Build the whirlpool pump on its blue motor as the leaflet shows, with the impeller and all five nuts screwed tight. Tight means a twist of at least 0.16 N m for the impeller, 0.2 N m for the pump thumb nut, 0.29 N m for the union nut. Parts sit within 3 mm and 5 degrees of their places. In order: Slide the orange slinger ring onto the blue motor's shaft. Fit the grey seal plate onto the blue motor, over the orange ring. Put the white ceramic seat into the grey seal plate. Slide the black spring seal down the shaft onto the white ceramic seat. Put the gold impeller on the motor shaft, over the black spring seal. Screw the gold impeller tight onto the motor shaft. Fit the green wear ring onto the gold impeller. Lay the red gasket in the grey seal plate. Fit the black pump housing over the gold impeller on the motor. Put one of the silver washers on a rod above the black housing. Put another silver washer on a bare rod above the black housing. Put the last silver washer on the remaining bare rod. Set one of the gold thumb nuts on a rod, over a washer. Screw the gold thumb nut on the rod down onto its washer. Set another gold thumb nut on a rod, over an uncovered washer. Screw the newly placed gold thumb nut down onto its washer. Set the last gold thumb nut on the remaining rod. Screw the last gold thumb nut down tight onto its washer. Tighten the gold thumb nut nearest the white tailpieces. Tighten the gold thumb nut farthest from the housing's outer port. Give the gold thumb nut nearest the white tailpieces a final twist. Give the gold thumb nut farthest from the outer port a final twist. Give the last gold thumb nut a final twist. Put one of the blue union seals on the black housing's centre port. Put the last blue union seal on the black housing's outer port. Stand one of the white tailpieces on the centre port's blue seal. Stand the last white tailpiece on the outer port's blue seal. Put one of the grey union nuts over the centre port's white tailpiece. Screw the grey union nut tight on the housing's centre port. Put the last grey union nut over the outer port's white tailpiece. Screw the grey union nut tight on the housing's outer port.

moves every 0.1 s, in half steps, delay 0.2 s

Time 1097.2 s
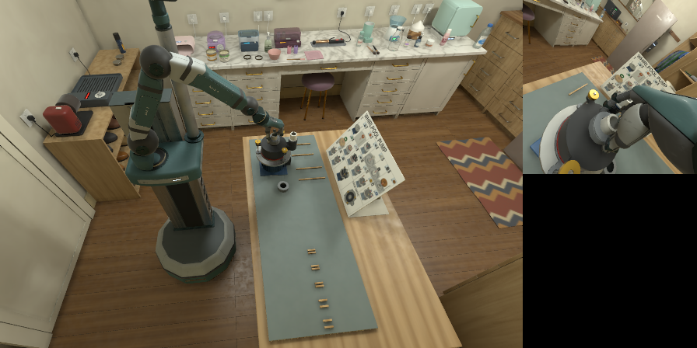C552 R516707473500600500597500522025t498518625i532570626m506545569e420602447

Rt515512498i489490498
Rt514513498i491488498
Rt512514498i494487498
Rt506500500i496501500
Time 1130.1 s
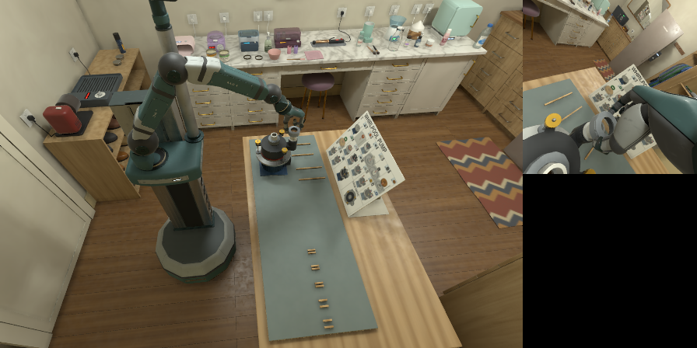C552 R538696475502600492595500532031t515515624i516578625m506544563e431609449

R500506500
R500510500
R500510500
R499510499
R499508499
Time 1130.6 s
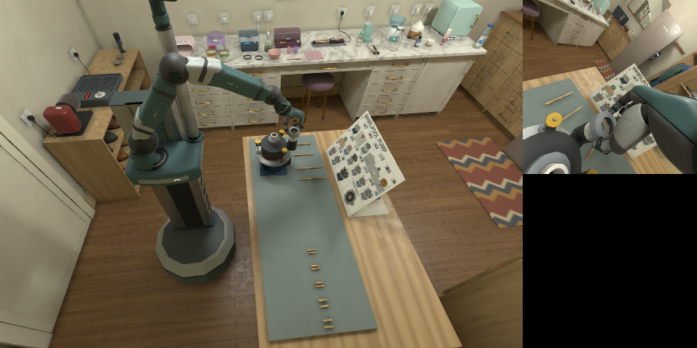C552 R538697475503600492595500532031t515515624i516578625m506544563e431609449

R500508500
R499510501
R499512501
R500510500
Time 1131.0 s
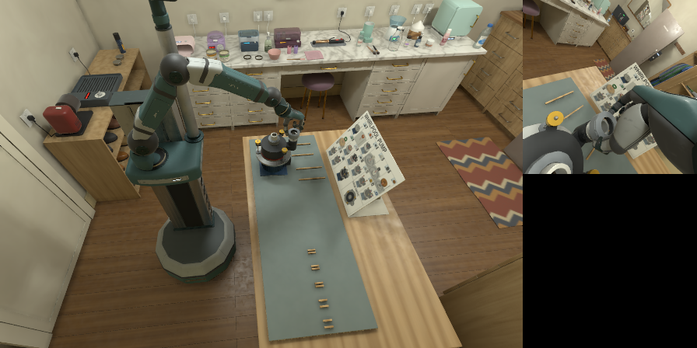C552 R538699475503600492595500532031t515515624i516578625m506544563e432610449

R499510499
R499510499
R500510500
R500510500
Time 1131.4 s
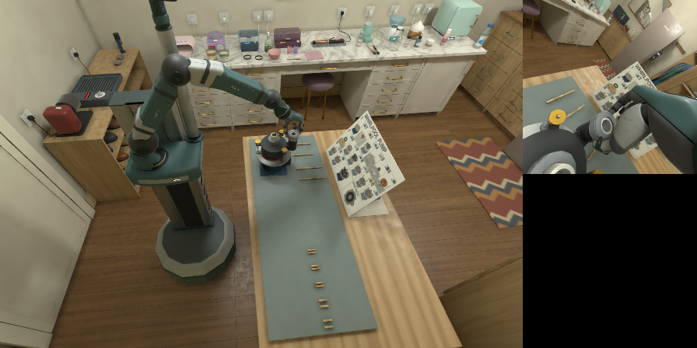C552 R538702475503600492595500532031t515515624i516578625m506544563e433610450

R500508500
R500508500
R500510500
R499510499
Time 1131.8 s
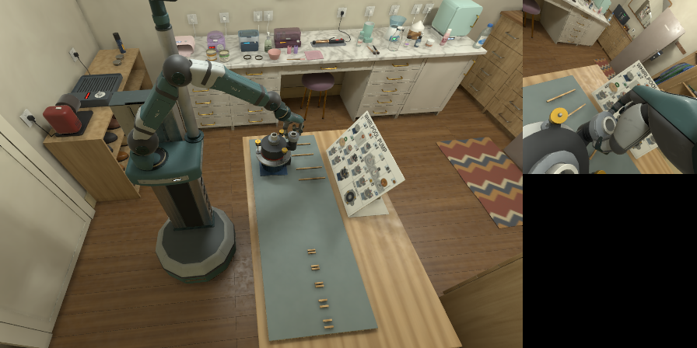C552 R538704475503600492595500532031t515515624i516578625m506544563e434611450

R499506499
Rt502514498m500501499
hold
R500502500
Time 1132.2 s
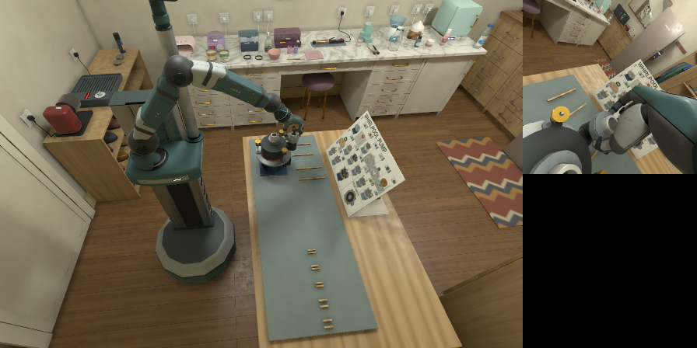C552 R538706475503600492595500532031t516515624i516578625m506544563e434611450

hold
Rt501507499i500493499
Rt501500500i500500501
Rt500498500i500502500
Rt500496500i500504500
Rt500496500i500504500
Ri500503500
Ri500501500m500499505
